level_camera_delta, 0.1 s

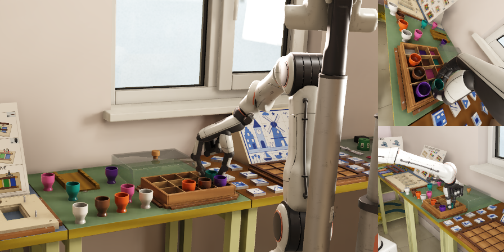R 95 542 1759, -3 100 1, -96 -3 27, 32, tips 22 37 177, 34 92 178, 9 89 178, -14 60 80, -31 60 72. Base. Camera 1382, 1 22 98, 100 -4 0

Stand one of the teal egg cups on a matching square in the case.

R500500499500500500504t500499500i500503500m500502500r500500500l501500500 B500500500
